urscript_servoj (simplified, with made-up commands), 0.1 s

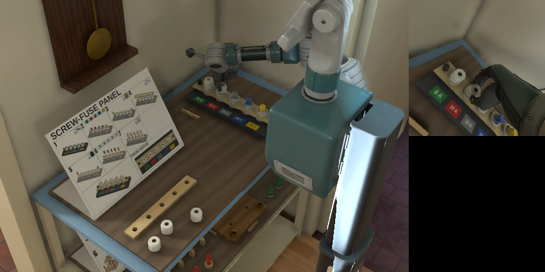R joints 59 49 -73 79 36 -89 108, 594 -375 101, 1 0 -100, 26 -97 0, 27, tips 13 25 124, 24 67 125, 6 67 125, -10 42 56, -22 42 51. Torso joints 759. Base. Camera -354 931 1309, 46 -58 -67, -79 -62 0
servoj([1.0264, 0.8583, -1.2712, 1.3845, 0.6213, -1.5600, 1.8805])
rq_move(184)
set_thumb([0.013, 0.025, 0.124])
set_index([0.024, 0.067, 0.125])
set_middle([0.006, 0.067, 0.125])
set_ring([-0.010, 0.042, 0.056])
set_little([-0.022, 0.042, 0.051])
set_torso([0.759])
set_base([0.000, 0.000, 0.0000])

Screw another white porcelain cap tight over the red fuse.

servoj([1.0489, 0.6754, -1.1743, 1.0936, 0.6663, -1.8144, 2.1689])
rq_move(223)
set_thumb([0.019, 0.046, 0.118])
set_index([0.023, 0.058, 0.123])
set_middle([0.006, 0.060, 0.122])
set_ring([-0.010, 0.043, 0.056])
set_little([-0.021, 0.042, 0.051])
set_base([0.000, 0.000, -0.0001])
